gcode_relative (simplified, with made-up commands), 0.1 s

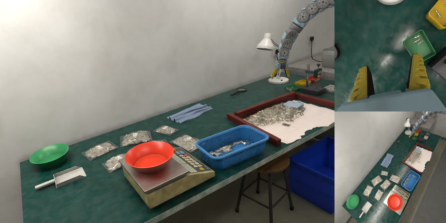R 86 568 866, 8 19 -98, 81 -58 -4, 92. Base. Camera -1608 -773 1503, 41 83 -37, 86 -49 -13

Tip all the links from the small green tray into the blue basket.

M100 (base) 7.4 -0.4 0.0
